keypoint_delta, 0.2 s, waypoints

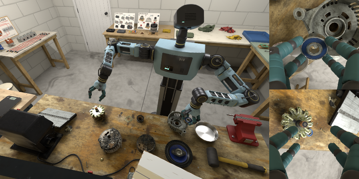R -302 684 639, -45 84 -32, -88 -48 -3, 56, tips 19 -36 131, 19 36 131, -19 36 131, -19 -36 131. L 340 748 479, -3 100 -6, -52 4 86, 36, tips 19 26 130, 19 -26 131, -19 -23 130, -19 23 131. Base. Camera 885, -2 69 72, 100 3 0

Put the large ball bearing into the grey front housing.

R500500500496498501504502501t500500500i500500500m500500500r500499500 L471496534515498501496502523t500486496i500524492m500523491r500477491 B500500500
